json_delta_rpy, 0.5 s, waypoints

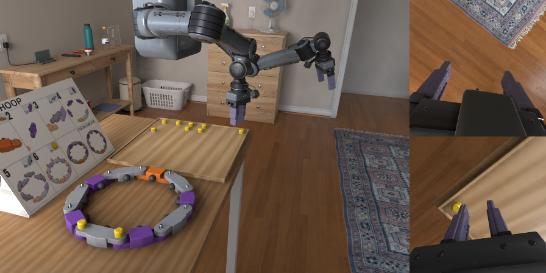R 366 -133 83, 0 0 -100, -32 -95 0, 34. L 639 354 160, 21 28 -94, 57 -81 -11, 94. Base. Camera 762 -1338 561, -37 84 -40, 91 41 2

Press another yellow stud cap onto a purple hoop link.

{"right": {"position": {"x": 2.6, "y": 55.3, "z": -13.9}, "rotation": {"roll": 0.2, "pitch": 0.1, "yaw": -0.1}}, "left": {"position": {"x": -0.1, "y": -0.4, "z": -0.6}, "rotation": {"roll": -0.1, "pitch": 0.0, "yaw": 0.0}}, "base": {"forward": -0.2, "left": 0.1, "turn_left": 0.0}}
